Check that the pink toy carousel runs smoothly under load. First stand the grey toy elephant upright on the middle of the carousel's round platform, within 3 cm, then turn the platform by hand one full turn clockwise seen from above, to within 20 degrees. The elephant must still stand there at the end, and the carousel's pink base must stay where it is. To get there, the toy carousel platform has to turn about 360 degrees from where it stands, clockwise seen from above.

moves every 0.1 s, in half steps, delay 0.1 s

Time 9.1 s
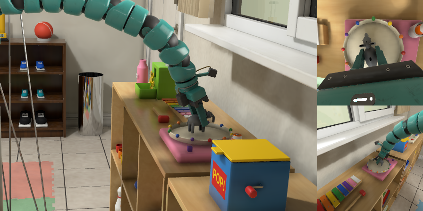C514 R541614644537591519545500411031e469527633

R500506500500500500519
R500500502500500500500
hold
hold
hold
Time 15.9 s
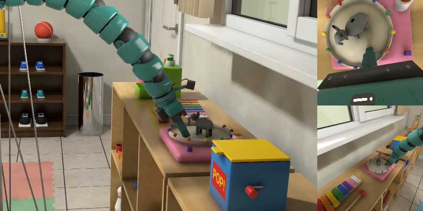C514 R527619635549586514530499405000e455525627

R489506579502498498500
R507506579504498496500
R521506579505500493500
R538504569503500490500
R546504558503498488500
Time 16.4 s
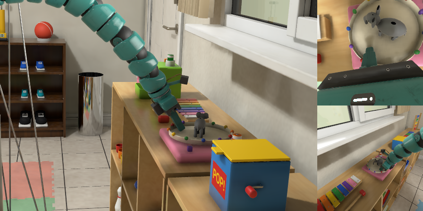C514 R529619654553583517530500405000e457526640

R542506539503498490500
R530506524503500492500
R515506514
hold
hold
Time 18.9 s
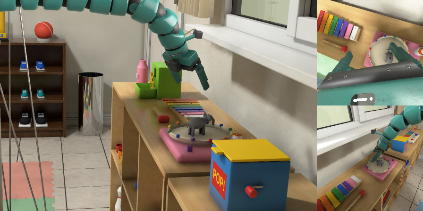C514 R534585662539584538569500428110e455516627

hold
hold
hold
hold
hold
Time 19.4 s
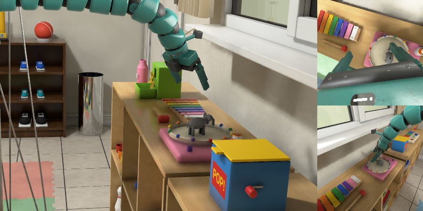C514 R534585662539584538569500428110e456516627

hold
hold
hold
hold
hold
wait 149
done
